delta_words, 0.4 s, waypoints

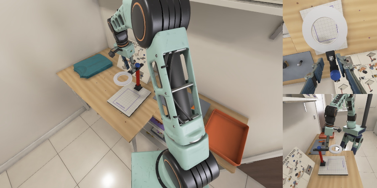R -73 462 602, 13 98 17, -81 1 58, 40. Base. Camera 753, 0 78 63, 100 0 0

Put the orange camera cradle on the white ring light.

R right 53 up 50 near 57 tipnear 1 ccw 24 open 4 B500500500
